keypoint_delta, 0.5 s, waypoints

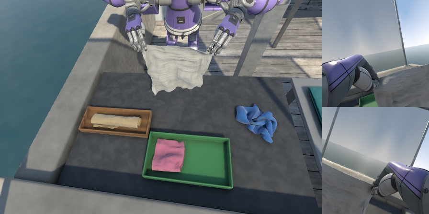R -118 460 578, 23 80 -56, -12 -54 -83, 0, tips 14 42 125, 20 51 126, 4 49 125, -12 47 122. L 145 461 540, -56 73 -40, 12 54 83, 0, tips 14 -46 122, 19 -54 125, 5 -55 124, -13 -50 122. Base. Camera 1647, -9 85 52, 99 11 0

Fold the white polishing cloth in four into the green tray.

R499500501t504528487i499482491m501493497r500501500 L499500501501499499501499499t504483492i500514494m500504498r500500500 B468480500
